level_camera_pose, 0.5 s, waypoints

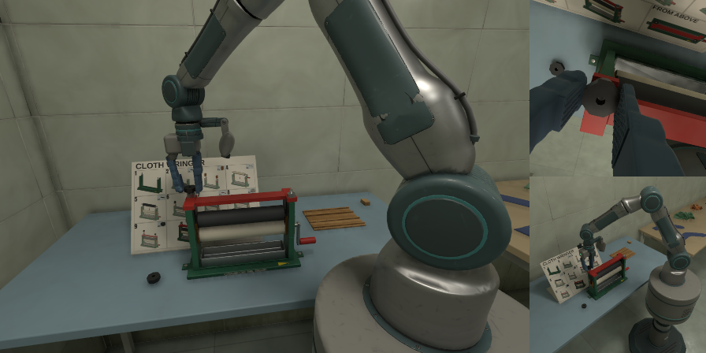R -193 244 625, 1 100 0, 99 -1 13, 30. Base. Camera 481, -1 33 95, 100 2 0
R452561406501600500599499513030 B500500500

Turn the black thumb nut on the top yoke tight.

R450561403500600500556500417023
